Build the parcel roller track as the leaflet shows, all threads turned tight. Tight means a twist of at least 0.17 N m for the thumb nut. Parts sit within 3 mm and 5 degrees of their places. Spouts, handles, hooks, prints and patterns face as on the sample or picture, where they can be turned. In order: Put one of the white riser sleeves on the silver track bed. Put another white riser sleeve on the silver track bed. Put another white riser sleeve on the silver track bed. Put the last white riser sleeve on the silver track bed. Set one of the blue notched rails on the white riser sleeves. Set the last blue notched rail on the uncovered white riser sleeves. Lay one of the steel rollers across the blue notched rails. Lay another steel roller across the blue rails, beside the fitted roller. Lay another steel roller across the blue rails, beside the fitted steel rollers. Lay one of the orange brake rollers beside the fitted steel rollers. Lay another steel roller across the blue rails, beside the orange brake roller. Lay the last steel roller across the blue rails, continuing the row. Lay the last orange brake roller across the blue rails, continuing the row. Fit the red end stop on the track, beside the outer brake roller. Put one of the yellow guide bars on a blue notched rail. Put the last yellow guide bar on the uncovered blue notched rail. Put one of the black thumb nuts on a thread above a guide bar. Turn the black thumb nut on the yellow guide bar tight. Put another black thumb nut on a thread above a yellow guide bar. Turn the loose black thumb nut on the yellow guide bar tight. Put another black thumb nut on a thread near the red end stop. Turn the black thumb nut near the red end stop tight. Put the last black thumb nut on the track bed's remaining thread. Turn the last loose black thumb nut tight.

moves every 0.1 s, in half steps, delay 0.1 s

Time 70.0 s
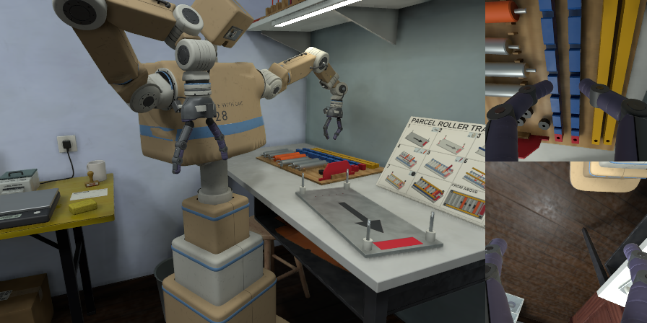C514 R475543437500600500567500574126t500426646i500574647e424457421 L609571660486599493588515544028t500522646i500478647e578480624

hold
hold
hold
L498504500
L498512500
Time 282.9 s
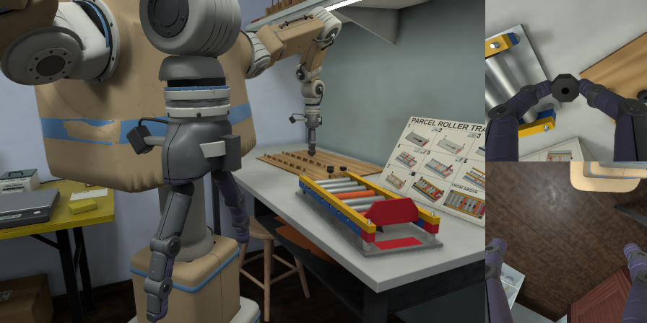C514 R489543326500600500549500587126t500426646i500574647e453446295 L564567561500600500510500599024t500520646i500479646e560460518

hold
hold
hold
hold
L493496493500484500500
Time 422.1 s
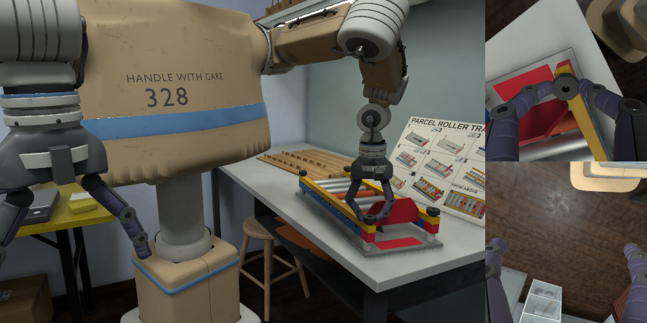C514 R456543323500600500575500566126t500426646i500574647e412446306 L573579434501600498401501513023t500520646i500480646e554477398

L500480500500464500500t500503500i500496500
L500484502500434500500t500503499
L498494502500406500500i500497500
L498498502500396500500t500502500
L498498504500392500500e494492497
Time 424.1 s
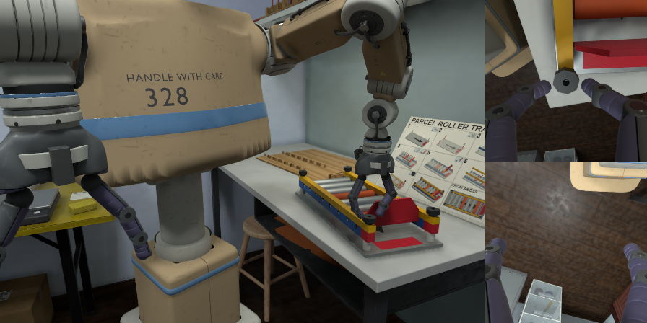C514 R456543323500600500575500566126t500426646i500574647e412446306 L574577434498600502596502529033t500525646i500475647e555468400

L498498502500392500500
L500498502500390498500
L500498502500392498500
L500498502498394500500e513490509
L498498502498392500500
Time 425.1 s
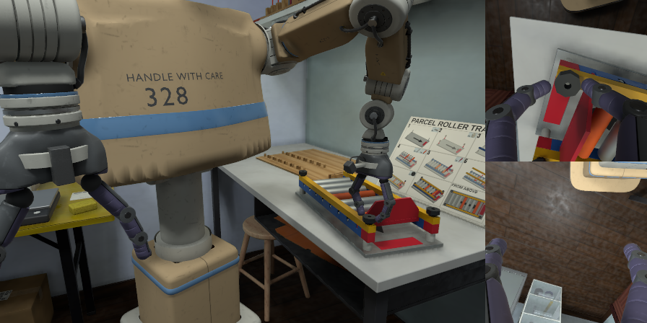C514 R456543323500600500575500566126t500426646i500574647e412446306 L573578434499600498445501584033t500525646i500476647e559467403

L500502502498480500500t500495500i500505500
L500498500498496500500t500501500i500505500
L500498500500514500500t500494498i500507498
L500500500500554500500t500484494i500521492
L500498502500592500500t500474489i500532484
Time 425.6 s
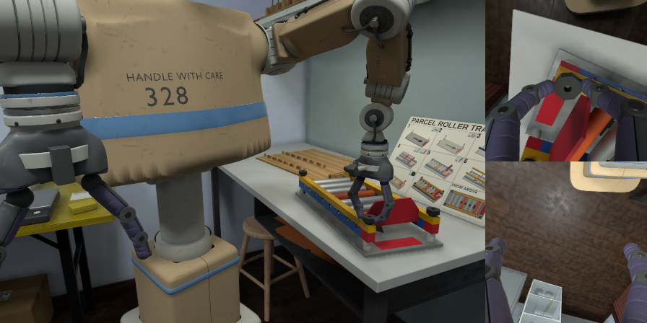C514 R456543323500600500575500566126t500426646i500574647e412446306 L573579434499600498444501583025t500523646i500481647e560468403

L500498502500606500500t500472487i500534481
L500498502500612500500i500535481
L500498500500612500500e491504495
L502498500498614498500
L502496500498614498500
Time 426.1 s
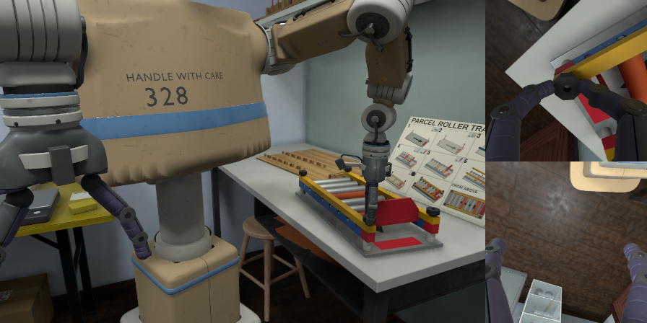C514 R456543323500600500575500566126t500426646i500574647e412446306 L573579434497600500538501592022t500521646i500482646e558470401

L502496500500612500500
L502498498500612500500
L502496498500612498500
L502496498500610498500e485502491
L502496498500610500500
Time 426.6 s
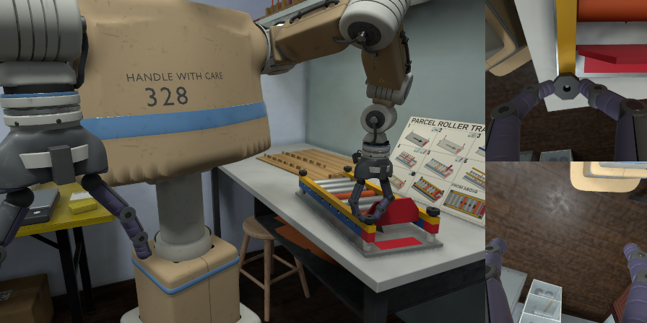C514 R456543323500600500575500566126t500426646i500574647e412446306 L573579434498600503599501513022t500520645i500482646e555472399

L502496498498612500500
L500496498498612500500
L500496498498610500500
L498496498500612498500e492504497
L498496498500612498500
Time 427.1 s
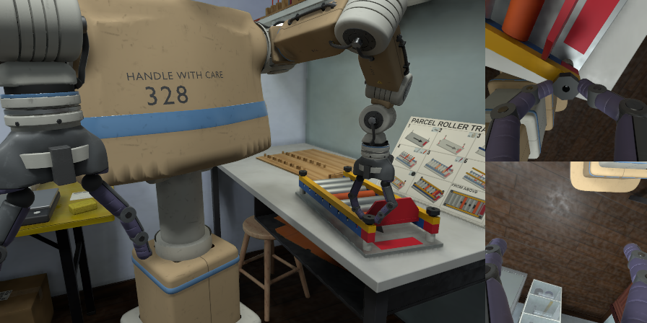C514 R456543323500600500575500566126t500426646i500574647e413445306 L574579434500600503563502422022t500520645i500481646e552474397

L498496498498614500500
L498496498498612500500
L498496498498612500500t500475489i500537480
L498496500500612500500e500504500
L498496500500612500500
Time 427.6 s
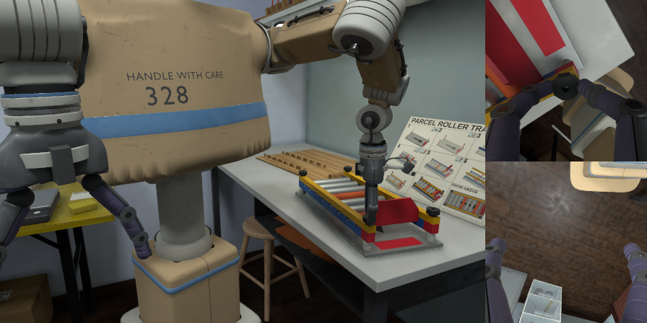C514 R456543323500600500575500566126t500426646i500574647e412445306 L574579434503600501465502406023t500519645i500480647e551476396

L498496500498614500500
L498496500498614500500e510502505
L498496500500616500500
L497498506502608500500
L495498510502568500500
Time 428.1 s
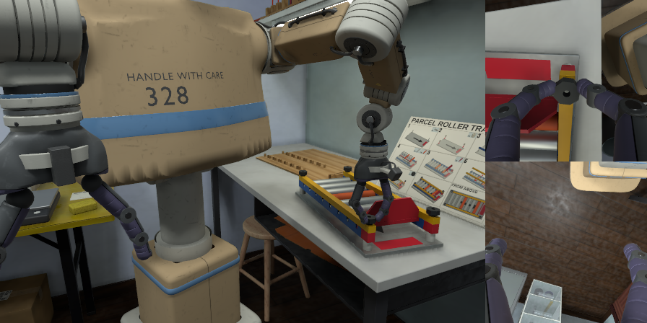C514 R456543323500600500575500566126t500426646i500574647e412445306 L574579432502600497402502482020t500519646i500482646e552477397

L498496518502526500500
Li500531483
hold
Lt500483492i500524488
L500496522504496502500t500494498i500509497
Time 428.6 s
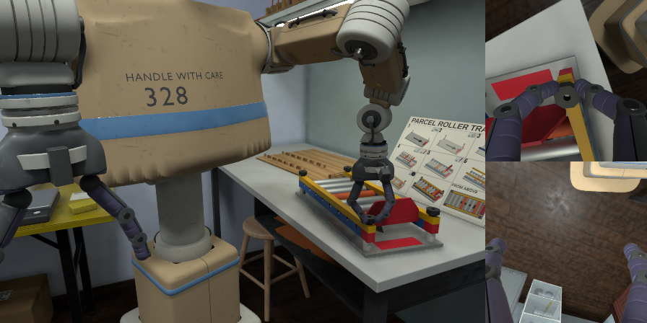C514 R456543323500600500575500566126t500426646i500574647e412445306 L573579431502600496400502502015t500517645i500486645e553478397

L500496522504492502500t500501500i500499500
L500488520504480500500t500503500i500497500
L500480520504466500500t500504499i500496499
L499484514502452500500t500505499i500495499e496484500
L498494504500440500500i500495500e498486500
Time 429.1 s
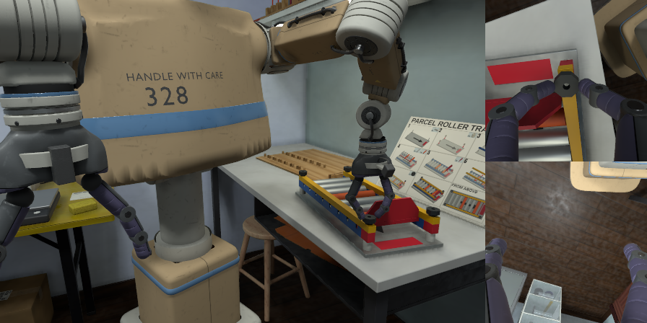C514 R456543324500600500575500566126t500426646i500574647e412445306 L574577434502600498401502483025t500522645i500480645e553476397

L500498498500436500500t500503501i500496501
L500500500500436500500i500498501
L498508502500446500500
L498514502500460500500t500495500i500504500
L500510502500472500500i500504500
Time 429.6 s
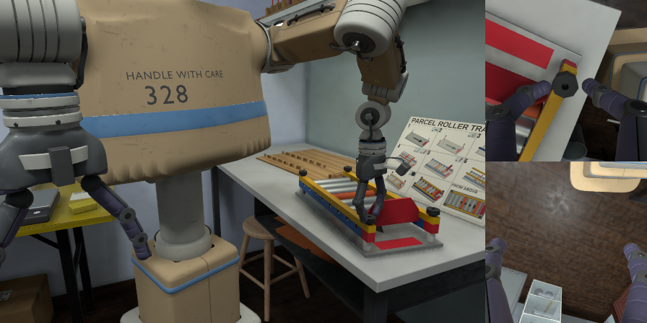C514 R456543323500600500575500566126t500426646i500574647e413445306 L573578434503600499424502435034t500526646i500475646e552475397

L500502502500482500500t500495500i500504500
L498500502500496500500t500495500i500499500
L498498502498512500500t500499500i500501500
L498498502498536500500t500491496i500515495
L500498504500558500500t500483492i500530487
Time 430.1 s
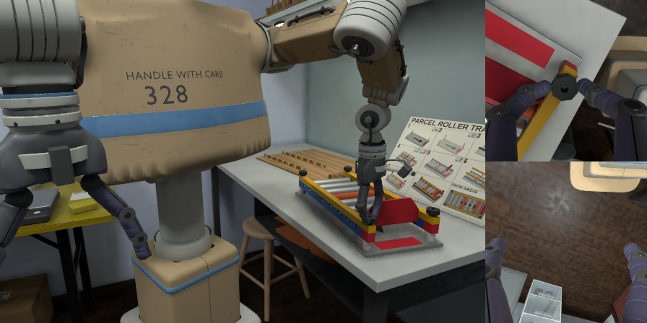C514 R456543323500600500575500566126t500426646i500574647e413445306 L573579434503600499427501432027t500520646i500476647e552477397

L500498504500570500500t500476488i500538480
L498498504500566500500i500536482
L497498506502542500500t500476489
L497496510502516500500i500533484
hold
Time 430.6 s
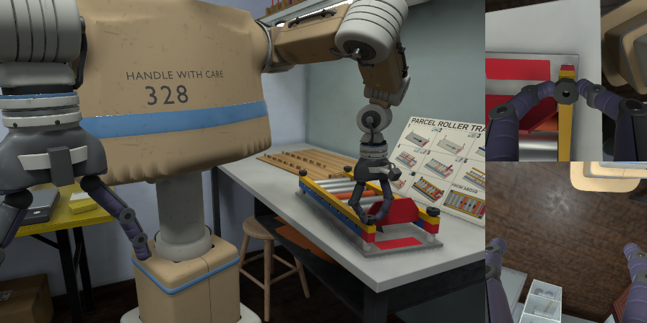C514 R456543323500600500575500566126t500426646i500574647e412445306 L574579432503600498403502474021t500519645i500481645e552478397

hold
L497498512500498500500t500482492i500526488
L497498512500494500500t500494498i500509497
L497498512502496502500t500501500i500499500
Lt500503500i500497500
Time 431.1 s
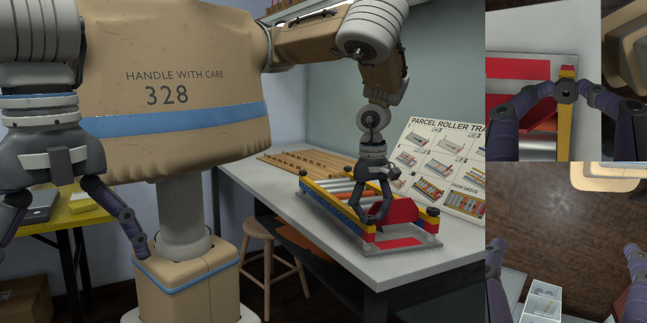C514 R456543323500600500575500566126t500426646i500574647e412445306 L574579433503600497404502471022t500519645i500480646e552478397

Lt500503500
L499498506500500500500
L500496502
L500488500
L500476500e498474502
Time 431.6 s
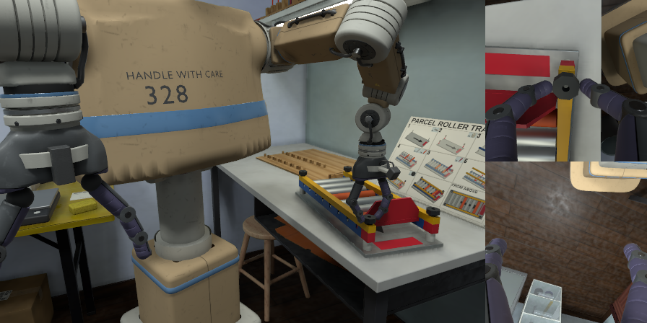C514 R456543323500600500575500566126t500426646i500574647e413445306 L573579434502600498404502471029t500523646i500477646e552478397

L500460502
L498446502t500501500i500499500
L502428502i500498501e487426507
L506418501t500507500i500493501e488400521
L514414501502500502500t500515501i500485501e483390534
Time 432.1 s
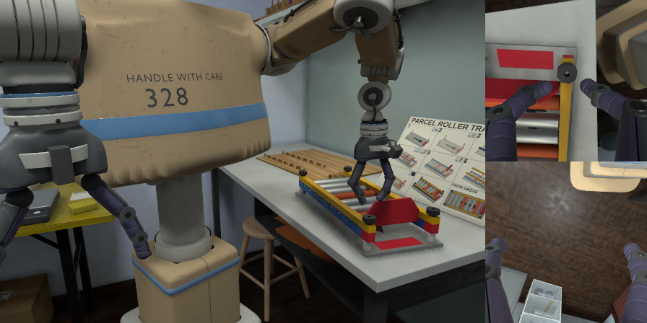C514 R456543323500600500575500566126t500426646i500574647e412446306 L574565434503600498404502471031t500524646i500477646e551466398

L518416498502500504500e477394540
L522426498e480412542
L522440500502498502500e483434536
L516460501e488460525
L510474499502500502500e493476517
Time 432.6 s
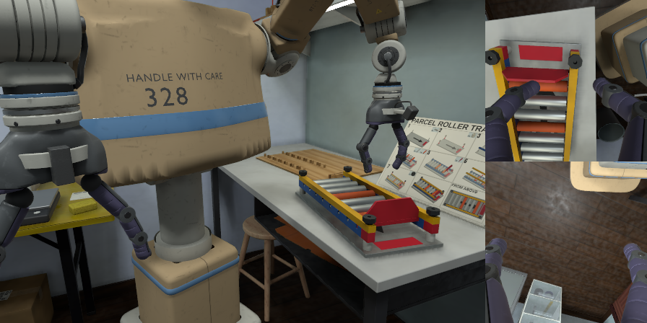C514 R456543323500600500575500566126t500426646i500574647e412446306 L579546433501600499404501471059t500538646i500463647e546440408

L506486499
hold
L500496502
hold
hold
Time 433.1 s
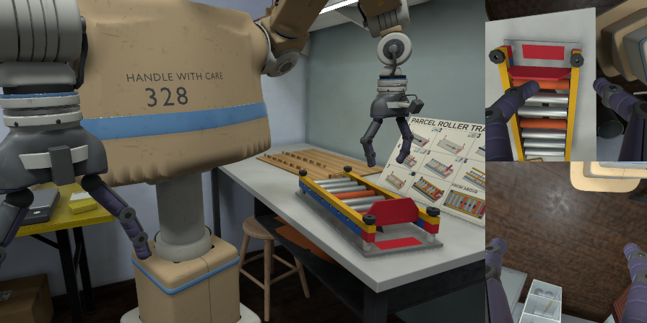C514 R456543323500600500575500566126t500426646i500574647e412446306 L580544432500600500404500471059t500538646i500462647e545437411

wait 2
L498500502
L498502504
hold
L498498502
hold
L498498502
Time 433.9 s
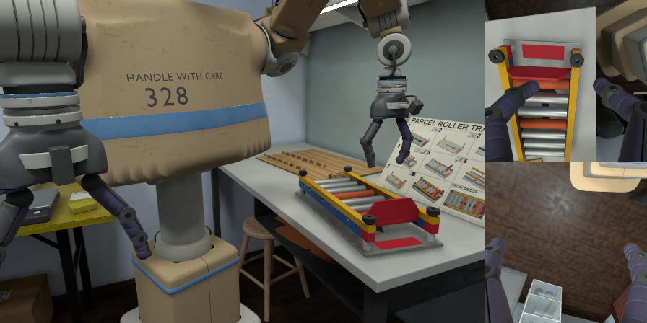C514 R456543323500600500575500566126t500426646i500574647e412446306 L580544433500600500404500471059t500538646i500462647e545437410

hold
hold
hold
hold
hold
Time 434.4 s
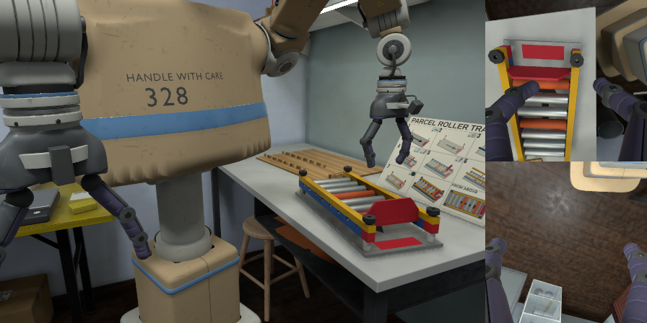C514 R456543323500600500575500566126t500426646i500574647e412446306 L580544433500600500404500471059t500538646i500462647e545437410

hold
hold
hold
hold
hold
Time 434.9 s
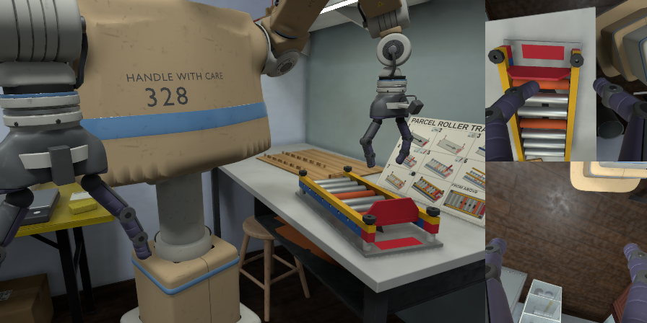C514 R456543323500600500575500566126t500426646i500574647e412446306 L580544433500600500404500471059t500538646i500462647e545437410

done
